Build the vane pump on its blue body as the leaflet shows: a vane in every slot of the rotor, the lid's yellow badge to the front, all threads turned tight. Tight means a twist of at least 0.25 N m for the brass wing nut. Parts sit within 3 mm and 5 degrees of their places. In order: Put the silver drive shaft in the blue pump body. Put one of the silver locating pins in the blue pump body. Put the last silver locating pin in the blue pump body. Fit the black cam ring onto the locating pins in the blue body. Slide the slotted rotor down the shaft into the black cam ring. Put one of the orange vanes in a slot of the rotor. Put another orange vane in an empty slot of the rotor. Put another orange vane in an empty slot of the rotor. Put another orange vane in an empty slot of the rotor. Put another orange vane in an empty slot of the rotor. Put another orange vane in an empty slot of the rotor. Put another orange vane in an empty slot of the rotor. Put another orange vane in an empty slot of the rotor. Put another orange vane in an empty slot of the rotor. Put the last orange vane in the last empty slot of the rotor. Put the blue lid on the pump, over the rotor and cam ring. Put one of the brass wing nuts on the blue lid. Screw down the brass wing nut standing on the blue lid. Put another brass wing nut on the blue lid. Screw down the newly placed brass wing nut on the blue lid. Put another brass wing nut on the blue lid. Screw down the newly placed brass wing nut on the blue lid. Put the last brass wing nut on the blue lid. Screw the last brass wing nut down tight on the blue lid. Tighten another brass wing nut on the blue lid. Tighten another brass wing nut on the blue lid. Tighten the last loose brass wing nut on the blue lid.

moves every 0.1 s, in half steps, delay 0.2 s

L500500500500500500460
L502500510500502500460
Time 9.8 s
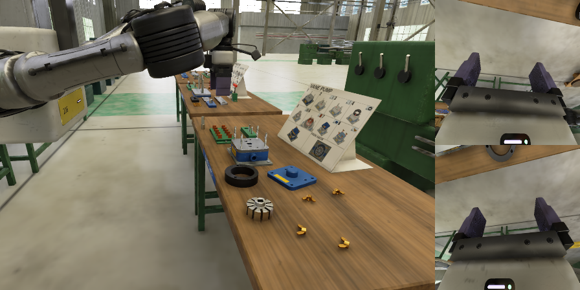C521 R504533448500600500517500401094e481499370 L478514541500600500517500401094e409483581

L502502523500506500460
L505516549500514500500
L509538578500520500500
L514562600500526500460
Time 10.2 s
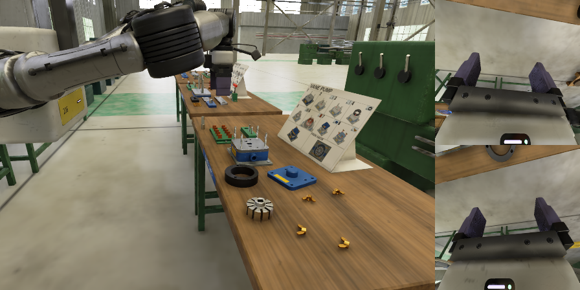C521 R504533448500600500517500401094e481499370 L479515545500600500513500401089e408484582

L515578612500530500460e478546527
L515586616500530500468
L514586618501530498500
L514586609503528499500
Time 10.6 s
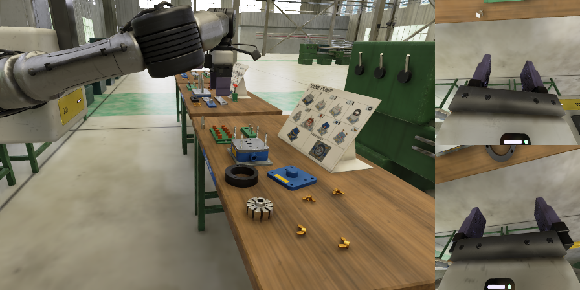C521 R504533448500600500517500401094e481499370 L482529567500600499493499400053e404493588

L512586595502524501500
L510588567500518500500e505528504
L506588538501512498500
L503586517
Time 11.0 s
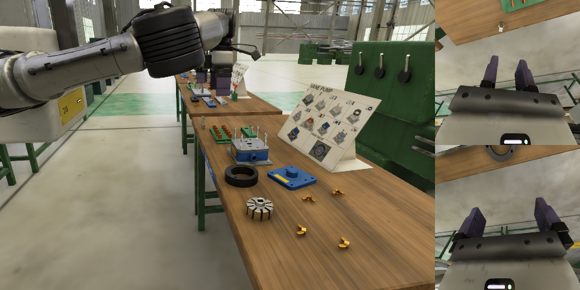C521 R504533448500600500517500401094e481499370 L484548589499600499474499403035e403503591

L502586505
L500586500
L500586500e509524500
L500584500e514522498
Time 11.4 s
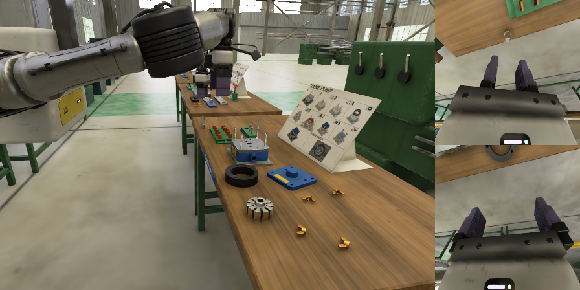C521 R504533448500600500517500401094e481499370 L485567592500600500470500404035e404509592

L500578500e514526498
L500564500e510522498
L500544500e510516498
L500524500e505504498
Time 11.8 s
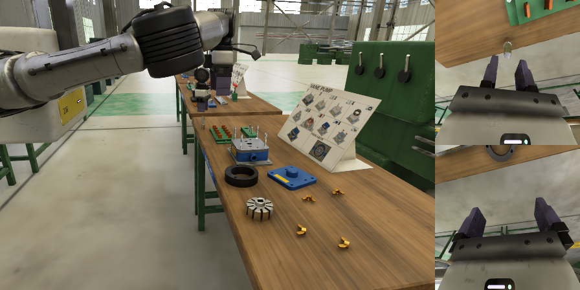C521 R504533448500600500517500401094e481499370 L485585593500600500470500404035e406514592

Le500502500
hold
hold
hold
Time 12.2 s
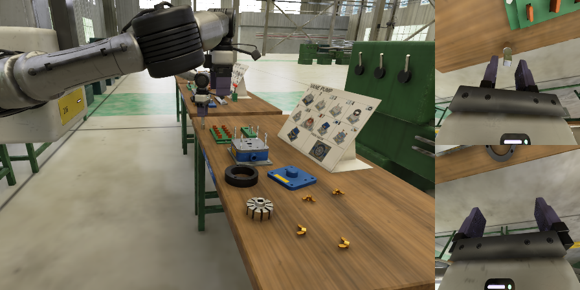C521 R504533448500600500517500401094e481499370 L485589592500600500470500404035e407516591

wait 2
L500506500
L501512498
L501520498
L502526501
L502524501
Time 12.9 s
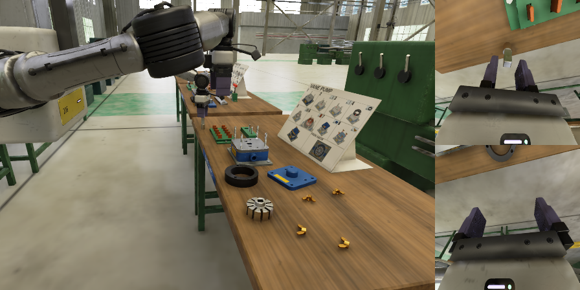C521 R504533448500600500517500401094e481499370 L485590592500600500471500404035e407517591

L500516500
L500506500
hold
L500500500500500500466
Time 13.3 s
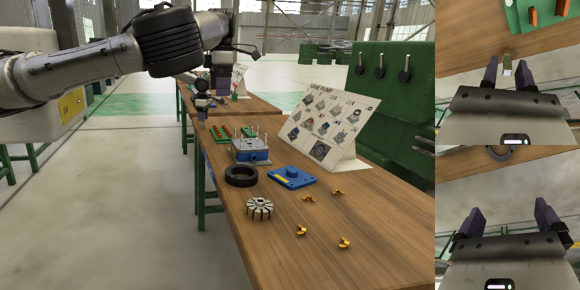C521 R504533448500600500517500401094e481499370 L485595592500600500470500404035e409519591

hold
hold
hold
hold
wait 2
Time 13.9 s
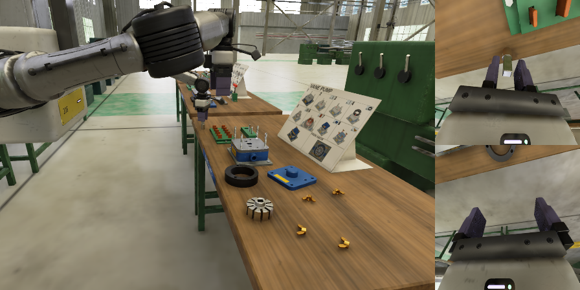C521 R504533448500600500517500401094e481499370 L485595592500600500470500404026e409519591

hold
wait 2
L500490500
L502474496
L510452485500498500500
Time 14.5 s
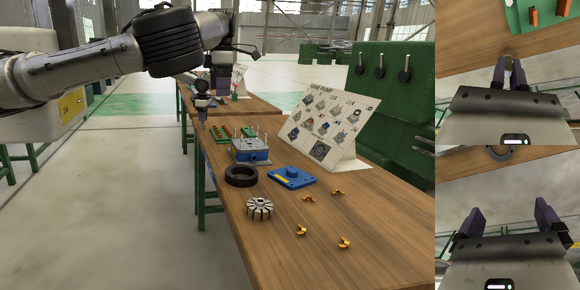C521 R504533448500600500517500401094e481499370 L485595592500600500470500404014e409519591

L520432468500496500500e507468495
L535424441500492500500e522462486
L545428422500488500500e539466479
L551446409500486500500e552474472
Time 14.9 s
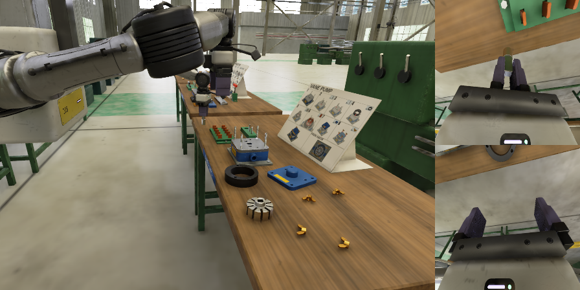C521 R504533448500600500517500401094e481499370 L487586589500600500472500404014e409515591

L554466404500486500500e560476465
L554484402500486500500e565482458
L554494402500484500500
L554500402500484500500
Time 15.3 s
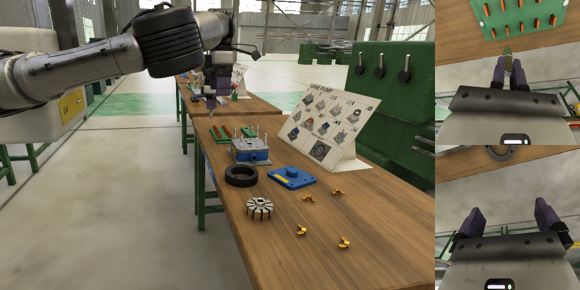C521 R504533448500600500517500401094e481499370 L497574570500600500482500402014e419509585

L554500404500486500500
L554500404500486500500e565496440
L554500404500484500500e566494432
L554498404498484499500e563500430
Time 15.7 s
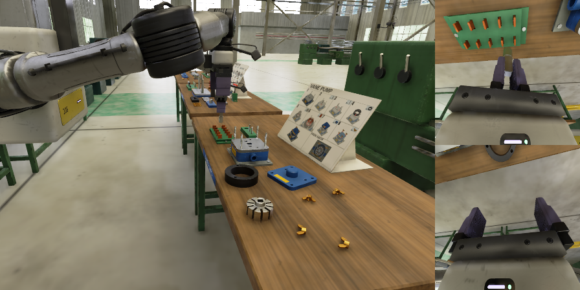C521 R504533448500600500517500401094e481499370 L511573546499600501494500400014e438508570

L554500402498486499500e558504426
L554500404500486500500
L554498404501486498500
L552498407501486498500
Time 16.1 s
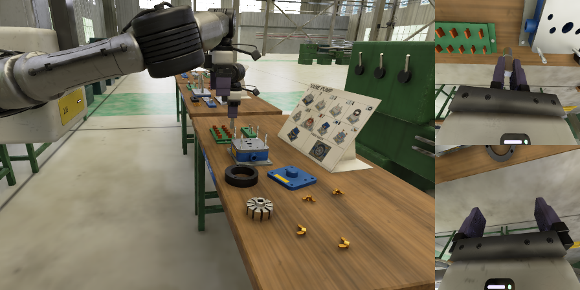C521 R504533448500600500517500401094e481499370 L521573528499600500505500400014e448508558

L546500415500486500500
L537502433500490500500e529508427
L526506455501494498500
L514516480
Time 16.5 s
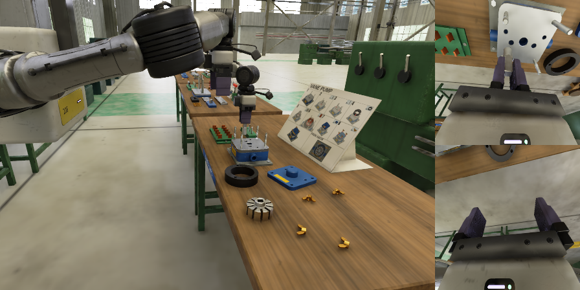C521 R504533448500600500517500401094e481499370 L532573508499600500515500401014e459511540

L503526495
L499520502
hold
L502498501
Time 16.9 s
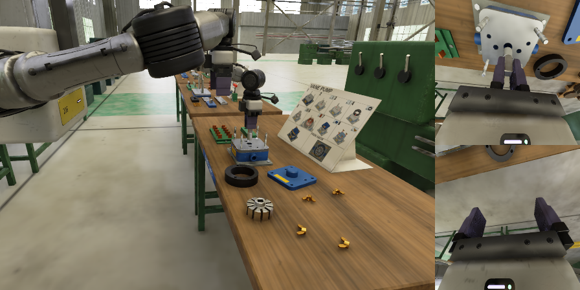C521 R504533448500600500517500401094e481499370 L535577501500600501518501402014e462514532

hold
hold
hold
hold
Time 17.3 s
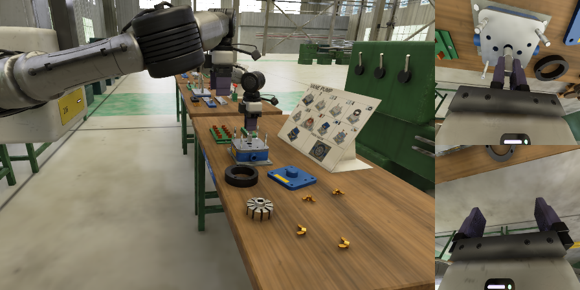C521 R504533448500600500517500401094e481499370 L535578502500600500518500402014e462514532

L500500500
L500502500499498502500
L500506500
L503508499
L503508499
L501508498
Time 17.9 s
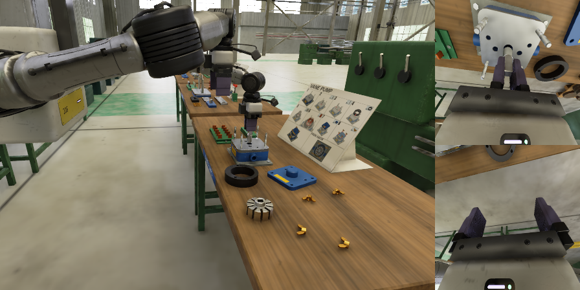C521 R504533448500600500517500401094e481499370 L536579502499600500519500402014e462515532

L500508500
L500510500
L502510501
L500510500
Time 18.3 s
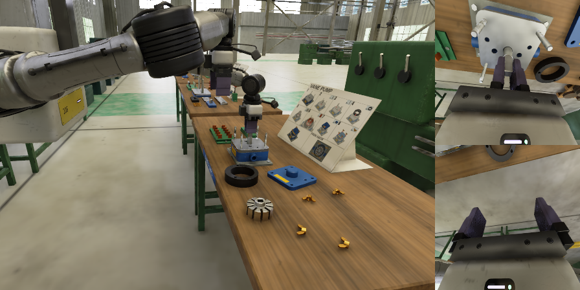C521 R504533448500600500517500401094e481499370 L536581501499600500519500402014e462517531

L500510500
L500510500
L500510500
L500510500
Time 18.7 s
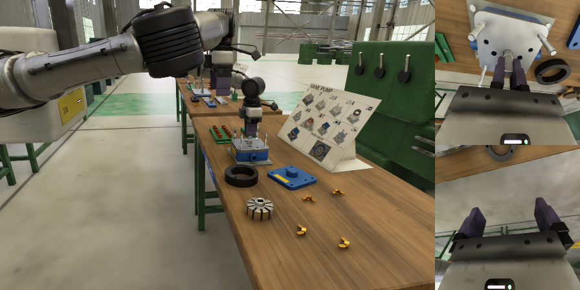C521 R504533448500600500517500401094e481499370 L536583501499600500519500402014e462518531

L500510500
L500510500
L500510500
L500510500
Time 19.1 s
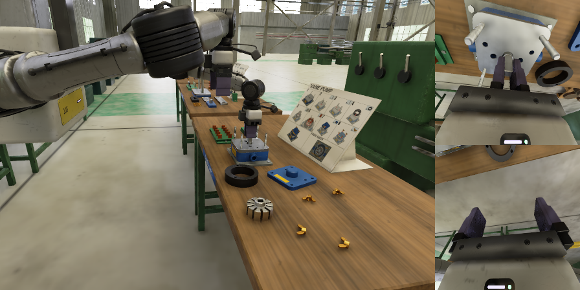C521 R504533448500600500517500401094e481499370 L536585501499600500519500402014e463519531

L500508500
L500506500
L500504500
hold
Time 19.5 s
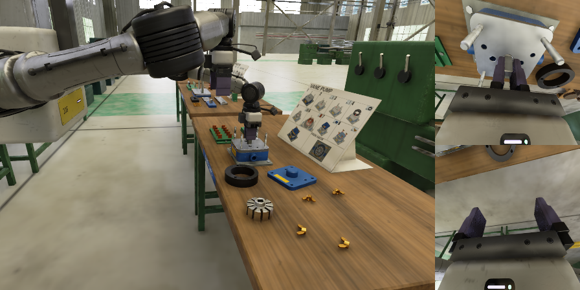C521 R504533448500600500517500401094e481499370 L536588501499600500519500402014e463521531

hold
L500500500
hold
hold
hold
L500500500500500500514
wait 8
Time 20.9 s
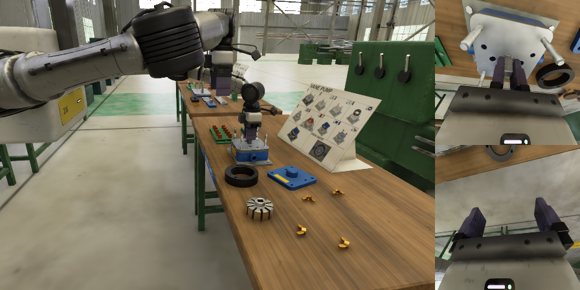C521 R504533448500600500517500401094e481499370 L536588501499600500519500402019e463521531

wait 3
L500492500
L500480500
L499458502
L497440505
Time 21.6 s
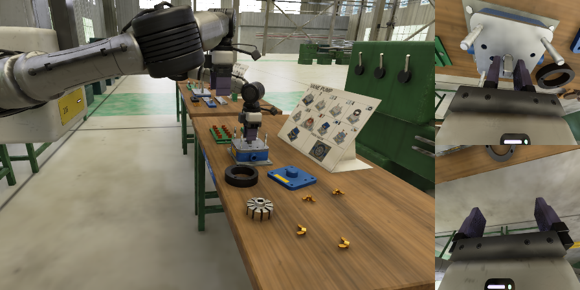C521 R504533448500600500517500401094e481499370 L536586501499600500519500402028e462520531

L486438515
L471446528
L450464547e464458574
L434482561e453462588
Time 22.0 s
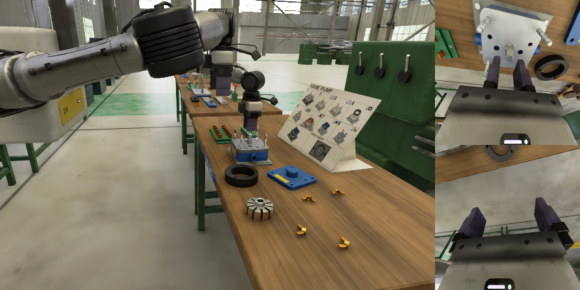C521 R504533448500600500517500401094e481499370 L534576503499600500519500402028e461514535

L430494566e448474588
L434500561e448484579
L451500545e459490558
L467504531e474496536
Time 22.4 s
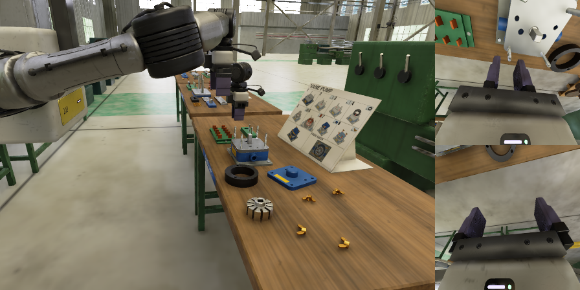C521 R504533448500600500517500401094e481499370 L522571515500600500519500402028e452506552

L483512516499500502500e487504518
L495520506e497508505
L500516500
L501506498
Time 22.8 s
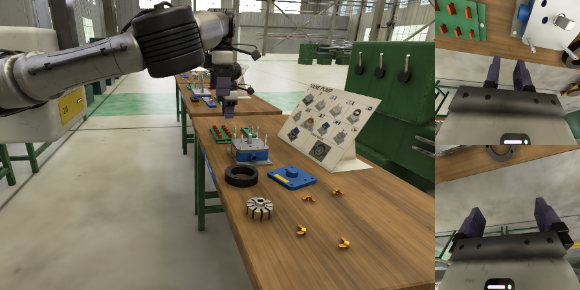C521 R504533448500600500517500401094e481499370 L514572522499600500519500402028e445505561

hold
hold
hold
B500500495
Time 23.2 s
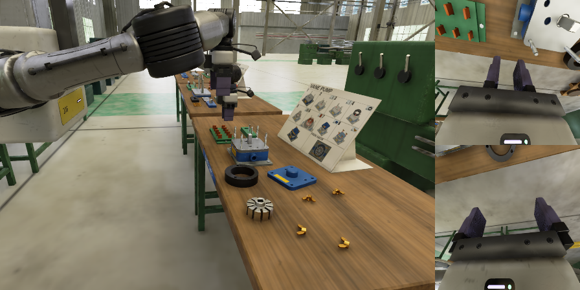C521 R504533448500600500517500401094e481499370 L514574522499600500519500402028e446506561

B500500486
B500500476
B501500467
B501500458
B501500449
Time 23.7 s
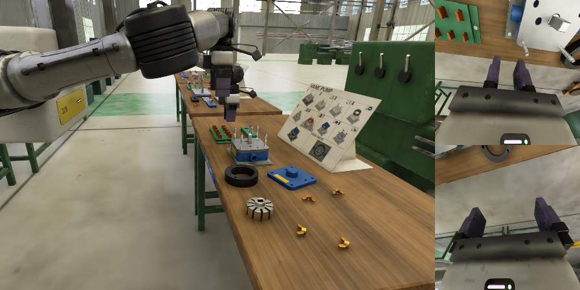C521 R504533443500600500513500401094e478499366 L517574517499600500515500401028e450506558

B501500441
B501500435
B501501430
B501501425
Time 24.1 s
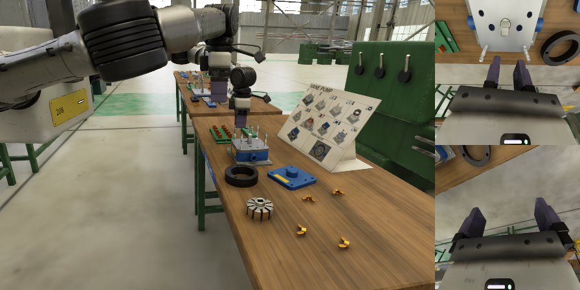C521 R502533420500600500496500400094e461499346 L528574490499600500498500400028e472506540

B501500423
B501500420
B501500419
B502501420
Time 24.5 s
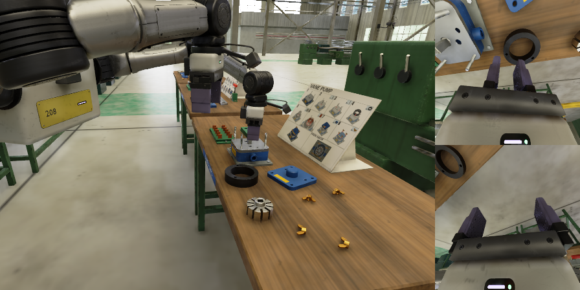C521 R495533395500600500476500403094e443499333 L534574459499600500478500402028e487506522

B501501423
B501501425
B500500429
B500500435
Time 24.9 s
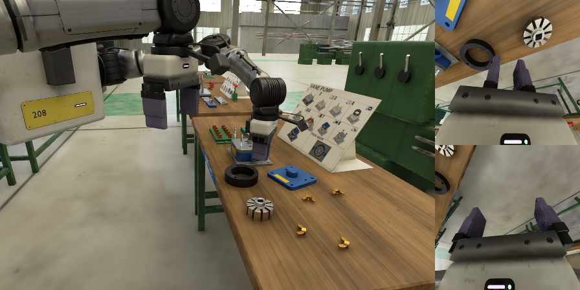C521 R480533368500600500454500411094e415499319 L533574420499600501455500411028e503506493

B500500442
B500500449
B500500457
B500500465
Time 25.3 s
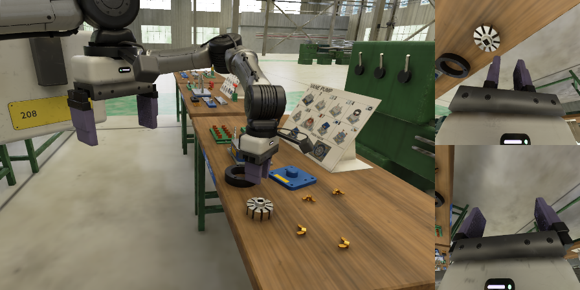C521 R460533346500600500435500424094e384499313 L524574386499600501437500423028e511506461

B500500475
B500500485
hold
hold
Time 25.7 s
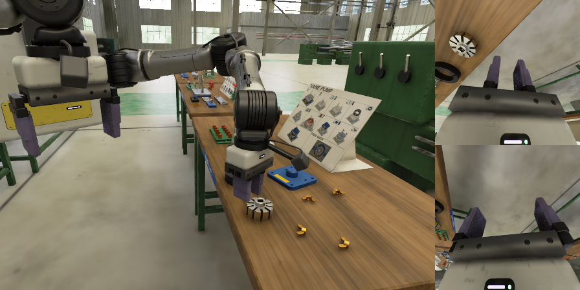C521 R451533339500600500429500430094e375499313 L518574373499600501430500429028e511506451

hold
hold
hold
L503498512500498500494
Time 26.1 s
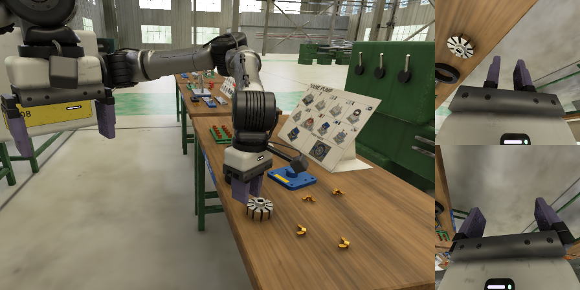C521 R450533338500600500428500430094e374499313 L518574372499600501429500429028e511506450

L505496531500496500500
L509496560500494500500
L512498584500492500500
L515500601500490500500
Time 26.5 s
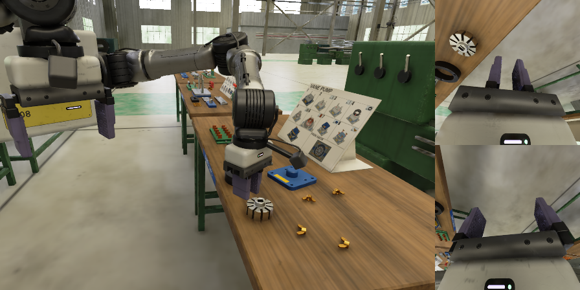C521 R450533338500600500428500430094e374499313 L518573376499600501431500428022e512506453

L516502608500488500500e511496605
L517500611500488500500e504494606
L518500613502488501500e498502608
L518500613502488501500e492510612
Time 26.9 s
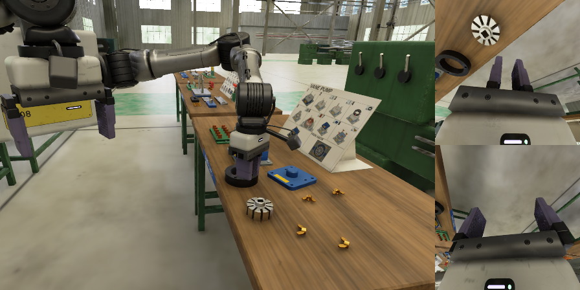C521 R450533338500600500428500430094e374499313 L522573398500600500437500423022e516505474

L516502613500488500500e486516611
L516500613500488500500e479520608
L516500613502488501500e472528607
L517500611502488501500e466544606
